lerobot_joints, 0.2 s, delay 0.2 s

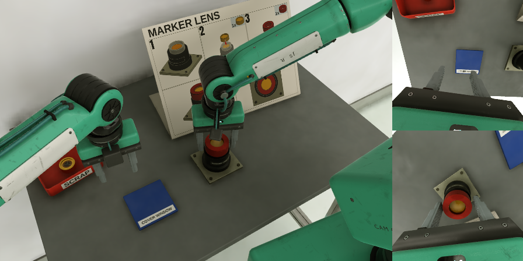R joints 125 7 -120 103 -57 63 95, 490 43 80, 0 0 -100, 29 96 0, 67. L joints 127 60 -112 122 110 -89 58, 461 284 143, 0 0 -100, 0 -100 0, 56. Torso joints 548. Camera 10 278 757, 61 -23 -76, -38 -93 -2
{"right_j1.pos": 125.5, "right_j2.pos": 6.8, "right_j3.pos": -119.8, "right_j4.pos": 102.7, "right_j5.pos": -56.9, "right_j6.pos": 62.5, "right_j7.pos": 94.6, "right_grip.pos": 61, "left_j1.pos": 126.6, "left_j2.pos": 60.3, "left_j3.pos": -112.1, "left_j4.pos": 122.3, "left_j5.pos": 109.7, "left_j6.pos": -89.3, "left_j7.pos": 58.5, "left_grip.pos": 51, "t1.pos": 548.1}

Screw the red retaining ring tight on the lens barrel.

{"right_j1.pos": 118.5, "right_j2.pos": 10.3, "right_j3.pos": -112.1, "right_j4.pos": 102.9, "right_j5.pos": -64.8, "right_j6.pos": 69.3, "right_j7.pos": 43.6, "right_grip.pos": 61, "left_j1.pos": 126.6, "left_j2.pos": 60.3, "left_j3.pos": -112.2, "left_j4.pos": 122.4, "left_j5.pos": 109.7, "left_j6.pos": -89.3, "left_j7.pos": 58.5, "left_grip.pos": 51, "t1.pos": 548.0}
